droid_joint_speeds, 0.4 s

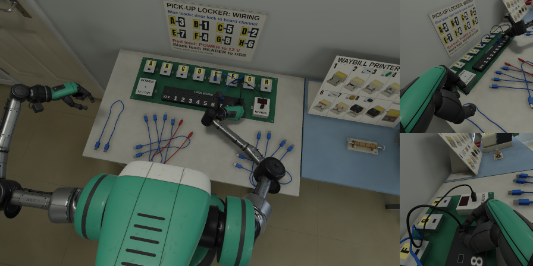R joints 63 27 -71 92 -2 -108 163, 622 -186 53, 78 -10 -62, -11 -99 2, 0, tips 14 38 123, 16 62 126, 7 45 62, -10 43 56, -22 42 51. L joints 69 102 -57 94 143 -70 -42, 422 429 218, -7 -39 -92, -82 55 -18, 11, tips 15 -28 124, 15 -66 125, 7 -43 74, -10 -40 66, -22 -39 59. Torso joints 208. Base. Camera 98 -89 1061, 31 6 -95, 17 -98 0

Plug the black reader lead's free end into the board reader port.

[-0.08, -0.03, 0.09, -0.02, -0.10, 0.02, -0.06, 1.00, 0.000, 0.000, 0.000, 0.000, 0.000, 0.000, 0.000, 0.000, 0.000, 0.000, 0.000, 0.000, 0.000, 0.000, 0.000, 0.00, -0.01, 0.01, -0.01, -0.01, -0.01, 0.01, 0.88, 0.000, 0.000, 0.000, 0.000, 0.000, 0.000, 0.000, 0.000, 0.000, 0.000, 0.000, 0.000, 0.000, 0.000, 0.000, -0.003, 0.000, 0.000, 0.000]
